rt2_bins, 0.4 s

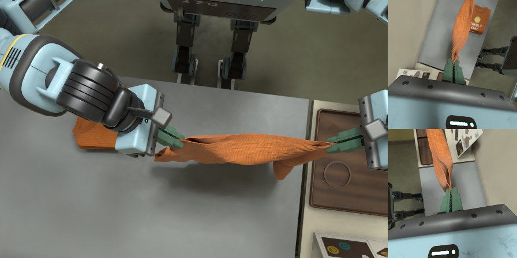R 455 -54 1302, 20 61 -77, 97 -1 24, 3. L 433 218 1356, 21 -46 -86, -98 -13 -17, 2. Base. Camera 509 -16 2002, -11 -1 -99, -12 99 0

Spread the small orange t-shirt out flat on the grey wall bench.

0 116 121 151 100 125 123 244 128 136 116 131 113 104 255 128 128 128
